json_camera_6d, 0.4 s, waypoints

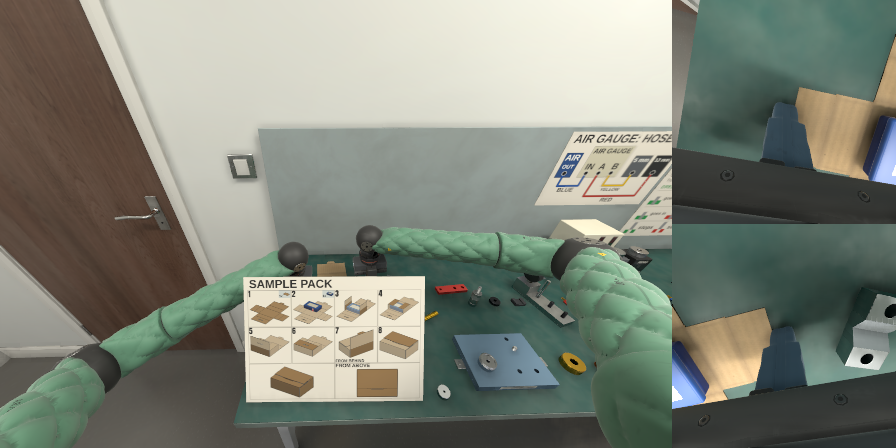R 124 221 831, 8 83 55, 99 -10 2, 0. L -145 230 812, -10 65 76, 99 3 11, 0. Base. Camera 649, 0 -84 -54
{"right": {"position": [0.124, 0.221, 0.831], "rotation": [-0.072, -0.542, 0.837, 0.994, -0.104, 0.018], "gripper": 0.000}, "left": {"position": [-0.145, 0.230, 0.812], "rotation": [-0.052, -0.762, 0.646, 0.994, 0.025, 0.109], "gripper": 0.000}, "base": [0.000, 0.000, 0.000]}

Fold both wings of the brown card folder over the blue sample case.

{"right": {"position": [0.114, 0.229, 0.820], "rotation": [0.018, -0.542, 0.840, 0.997, -0.048, -0.053], "gripper": 0.000}, "left": {"position": [-0.150, 0.225, 0.822], "rotation": [0.040, -0.806, 0.590, 0.997, 0.068, 0.024], "gripper": 0.000}, "base": [0.000, 0.000, 0.001]}
